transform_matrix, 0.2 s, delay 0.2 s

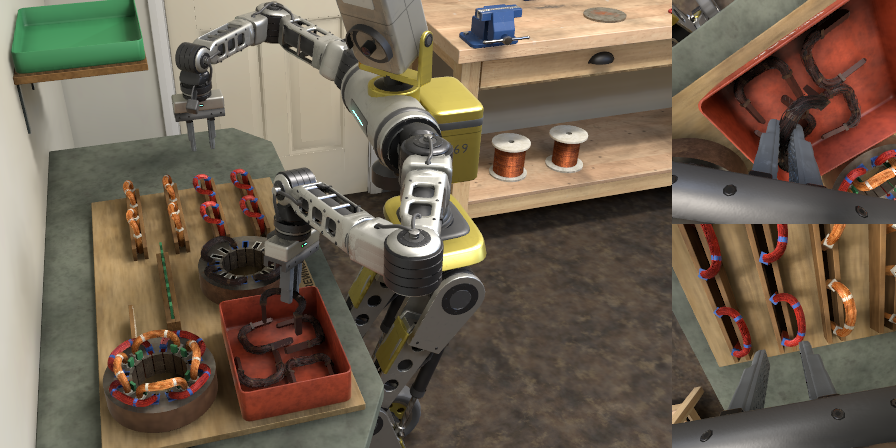R 404 -284 173, 0 0 -100, 100 2 0, 32. L 312 260 126, 11 12 -99, 69 71 16, 11. Base. Camera 509 1409 1028, -20 -81 -54, -97 25 -1
right matrix: -0.021 1.000 0.000 0.404 1.000 0.021 -0.002 -0.284 -0.002 0.000 -1.000 0.173; gripper: 0.032
left matrix: -0.718 0.687 0.113 0.312 0.696 0.708 0.119 0.260 0.002 0.165 -0.986 0.126; gripper: 0.011
base: 0.000 0.000 0.000

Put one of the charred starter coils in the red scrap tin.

right matrix: -0.022 1.000 0.000 0.404 1.000 0.022 -0.002 -0.284 -0.002 0.000 -1.000 0.172
left matrix: -0.719 0.685 0.116 0.313 0.695 0.709 0.122 0.263 0.002 0.168 -0.986 0.100; gripper: 0.000
